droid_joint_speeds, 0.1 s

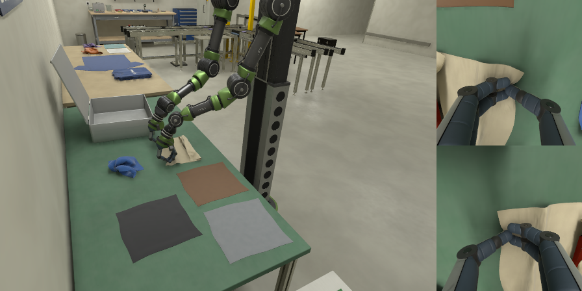R joints -15 11 58 -16 -35 -154, 541 -109 15, -7 0 -100, -100 1 7, 0, tips 0 -4 139, 12 6 142, -12 6 142. L joints -18 15 53 -19 -34 -151, 556 89 14, -6 0 -100, 100 -1 -6, 0, tips 0 3 138, 12 -7 142, -12 -7 142. Torso joints 816. Base. Camera 907 1238 817, -42 -75 -51, -88 47 4

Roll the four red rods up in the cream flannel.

[0.00, 0.00, 0.01, 0.01, 0.00, -0.01, 1.00, 0.000, -0.083, 0.040, 0.000, 0.062, 0.030, 0.000, 0.062, 0.030, 0.00, 0.00, 0.01, 0.00, 0.00, 0.00, 1.00, 0.000, 0.006, 0.009, 0.000, 0.000, 0.000, 0.000, 0.000, 0.000, 0.000, 0.000, 0.000, 0.00]
